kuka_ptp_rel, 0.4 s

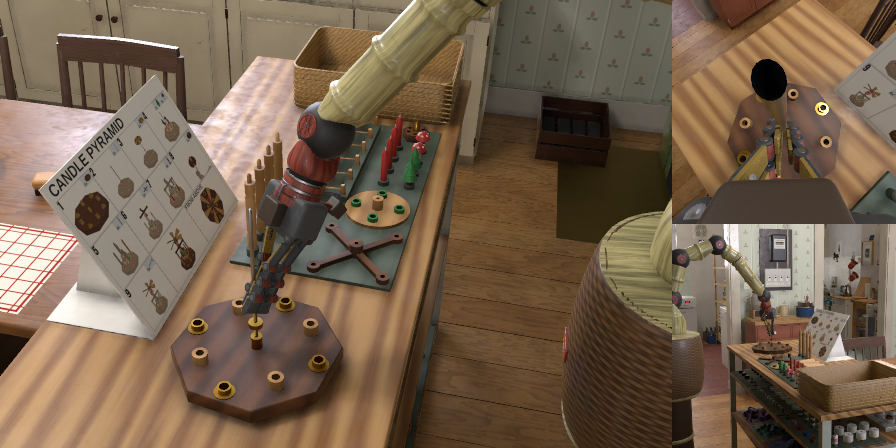R joints -6 15 44 82 49 26 -87, 679 161 123, 30 36 -88, 78 -63 0, 5. Torso joints 310. Base. Camera 365 1044 907, 18 -80 -57, -97 -23 2

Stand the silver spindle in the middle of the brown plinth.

PTP_REL {A1 0.04, A2 0.03, A3 0.13, A4 -0.07, A5 0.14, A6 -0.04, A7 -0.19}
GRIP(0.0)
